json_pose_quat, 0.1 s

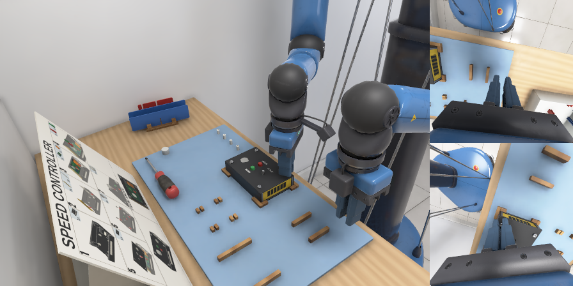R 365 17 59, -1 0 -100, 86 51 -1, 7. L 391 213 95, 0 0 -100, 1 100 0, 12. Camera 774 460 566, -37 -73 -57, -85 52 -10
{"right": {"position": [0.365, 0.017, 0.059], "rotation": [0.006, -0.496, -0.868, 0.002], "gripper": 0.007}, "left": {"position": [0.391, 0.213, 0.095], "rotation": [0.000, -0.003, -1.000, -0.001], "gripper": 0.012}}

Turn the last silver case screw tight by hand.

{"right": {"rotation": [0.004, -0.685, -0.729, 0.004], "gripper": 0.004}}
